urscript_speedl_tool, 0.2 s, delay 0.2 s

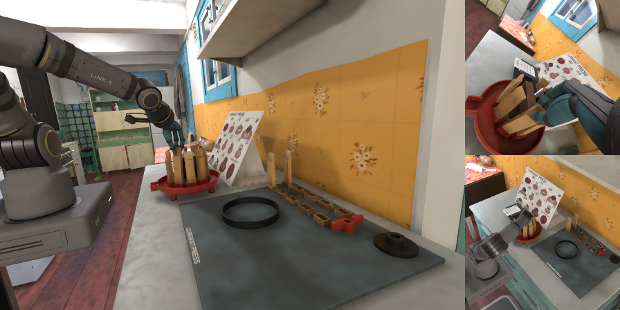R -192 118 713, 1 99 16, 31 -16 94, 4, tips 13 31 104, 18 47 105, 4 48 105. Base. Camera 282, -2 20 98, 100 8 0

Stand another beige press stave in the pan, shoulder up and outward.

speedl(in_tool([0.008, 0.000, 0.010, 0.02, -0.01, 0.02]), a=5)
rq_move(255)
set_thumb([0.000, 0.000, 0.000])
set_index([0.000, 0.000, 0.000])
set_middle([0.000, 0.000, 0.000])
set_base([0.000, 0.000, 0.00])
